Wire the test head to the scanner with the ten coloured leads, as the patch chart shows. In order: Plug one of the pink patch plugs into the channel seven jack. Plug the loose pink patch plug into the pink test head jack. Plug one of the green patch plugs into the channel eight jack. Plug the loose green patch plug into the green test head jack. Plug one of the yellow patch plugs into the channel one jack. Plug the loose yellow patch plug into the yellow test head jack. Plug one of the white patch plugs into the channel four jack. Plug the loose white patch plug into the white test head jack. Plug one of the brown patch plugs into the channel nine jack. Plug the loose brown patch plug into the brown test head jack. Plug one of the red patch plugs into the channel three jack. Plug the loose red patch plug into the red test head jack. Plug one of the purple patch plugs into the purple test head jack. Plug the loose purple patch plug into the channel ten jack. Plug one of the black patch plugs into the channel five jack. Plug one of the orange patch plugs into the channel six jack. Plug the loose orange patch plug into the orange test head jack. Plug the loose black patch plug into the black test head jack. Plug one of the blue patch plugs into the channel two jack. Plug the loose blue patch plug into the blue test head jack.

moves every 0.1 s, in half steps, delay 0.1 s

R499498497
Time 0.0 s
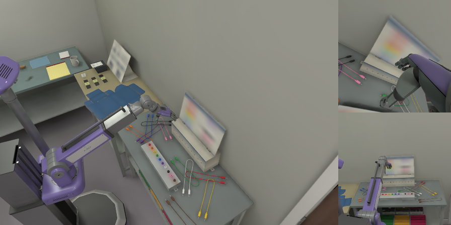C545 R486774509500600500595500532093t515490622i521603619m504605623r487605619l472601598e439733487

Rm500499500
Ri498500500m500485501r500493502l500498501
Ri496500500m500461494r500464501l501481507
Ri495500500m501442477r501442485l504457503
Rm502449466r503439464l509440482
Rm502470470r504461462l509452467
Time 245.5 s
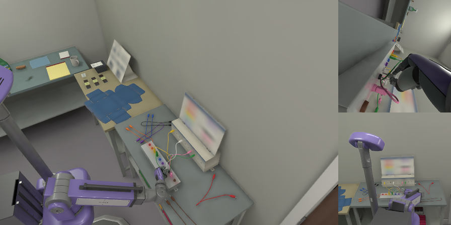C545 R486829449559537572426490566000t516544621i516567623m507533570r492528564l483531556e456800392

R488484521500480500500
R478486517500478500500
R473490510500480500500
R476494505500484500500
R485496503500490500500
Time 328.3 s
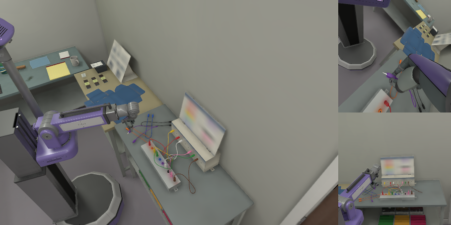C545 R426796507516596477435528571000t515542621i515563622m507532570r492529564l483531557e414743498

R520418502503500479500
R520424502502500480500
R520432502503500483500
R517440503502500485500
R515450502502500489500
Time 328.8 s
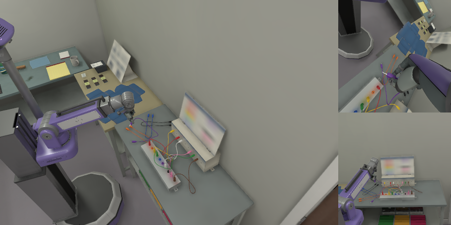C545 R431776507533592479442537572000t515542621i516563622m507533570r492529564l483531557e410726497

R511462502501500491500
R507472500501500494500
R504482500500500496500t505521490i504478493l501500500
R503488499t504513495i502487497r500500498
Rt503510496i501490498
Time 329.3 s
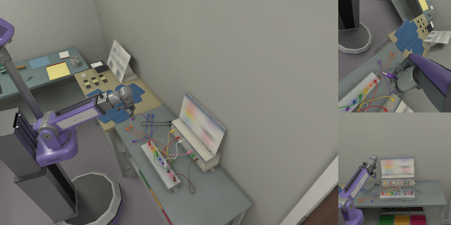C545 R434766508540590480445541573000t516542621i516563622m507533570r492529564l483531556e409719497

Rt502509496
Rt502510496
hold
hold
hold
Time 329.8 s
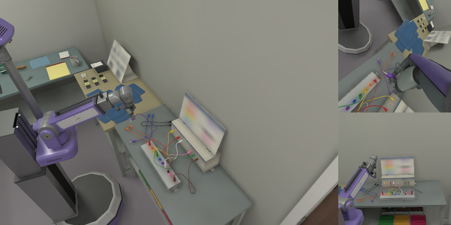C545 R434766508540590480445541573000t517541622i516563622m507532570r493529564l483531556e409718497

hold
R506502497499504497500
R516508493497510494500
R530516488492522486500
R543520486488532477500
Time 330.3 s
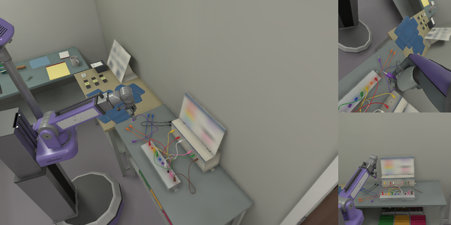C545 R436767507541588477449543574000t517541622i516563622m507532570r493529564l483531556e410719497

R554526483483542465500t501513495i501489498
R564530482481548457500t501516493i502486496
R573530482482548448500t502518492i503484496
R585530485483546442500t502520490i503480494
R589530482485540438500t503522489i504477493
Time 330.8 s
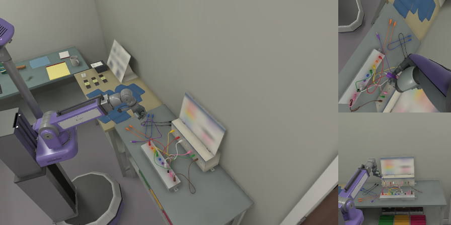C545 R451773502551570450491562578000t517541622i516563622m507532570r493529564l483531556e407727503

R590532481489532436500t503524487i504474491
R585534477491524432500
R577534475495514430500
R564534473500502433500
R554536467501492438500t506523488
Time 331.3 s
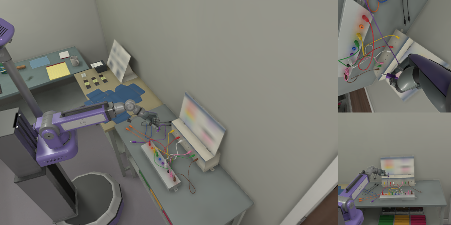C545 R473781496563532429546558567000t515543621i519563623m507532570r493529564l483531556e407748508

R551540460507482444500
R542544455509474452500
R525540461509472468500
R512528468507476481500
R508516470507480488500t507520490i500477492
